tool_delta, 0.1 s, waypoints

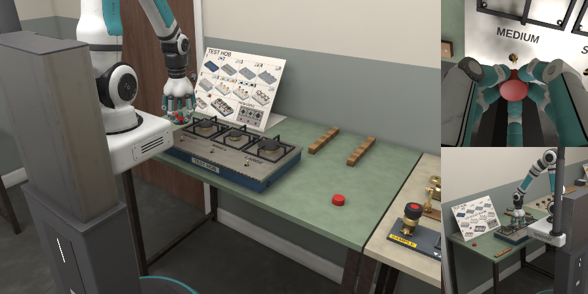R -150 487 1133, 0 100 -1, 14 -1 -99, 28, tips 0 -21 146, 19 -6 146, 13 17 146, -14 20 146, -22 -8 146. Base. Camera 632, -1 47 88, 100 3 0

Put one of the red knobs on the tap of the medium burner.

R500501524500500499485t500516492i482506489m486481487r514480487l521506488 B500500500
